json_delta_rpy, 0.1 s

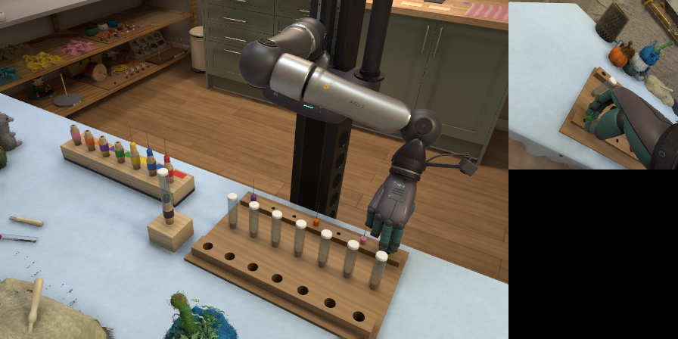R 418 471 52, 0 0 -100, 99 16 0, 9, tips 15 33 125, 24 57 125, 6 57 125, -10 40 66, -22 39 59. Base. Camera 1062 639 666, -63 -52 -58, -64 77 1

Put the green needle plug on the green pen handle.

{"arm": {"position": {"x": 2.3, "y": -8.9, "z": 16.3}, "grip": 0.08, "thumb": {"thumb_x": -0.1, "thumb_y": 1.0, "thumb_z": 0.1}, "index": {"index_x": 0.1, "index_y": 1.1, "index_z": -0.4}}}
